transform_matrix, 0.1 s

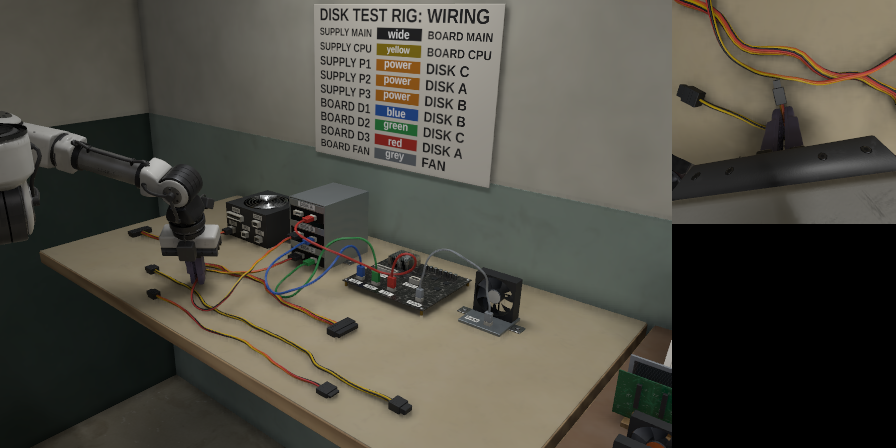R 624 112 15, 19 18 -96, 69 -73 0, 4. Base. Camera 29 -907 549, 66 67 -34, 71 -70 0
matrix: 0.700 0.687 0.192 0.624 0.664 -0.726 0.179 0.112 0.263 0.002 -0.965 0.015; gripper: 0.004
base: 0.000 0.000 0.000

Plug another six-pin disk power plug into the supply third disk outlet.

matrix: 0.697 0.691 0.193 0.618 0.667 -0.723 0.180 0.107 0.264 0.004 -0.965 0.049; gripper: 0.000
